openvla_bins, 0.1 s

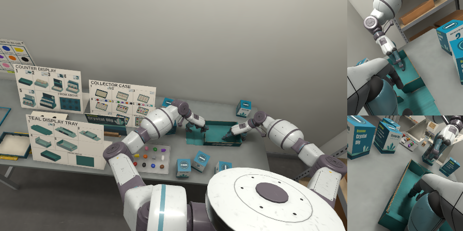R 412 160 1475, -9 59 80, -100 -6 -7, 85, tips 21 -14 152, 21 129 152, 9 54 94. L 148 105 1409, -1 61 79, -100 0 -1, 32, tips 24 -22 136, 24 -94 138, 8 -55 93. Base. Camera 1269, 9 -58 -81

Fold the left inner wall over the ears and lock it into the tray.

128 128 128 128 128 128 151 128 128 128 128 128 128 128 128 128 120 133 137 128 129 126 70 128 128 128 128 128 128 128 128 128 128 128 128
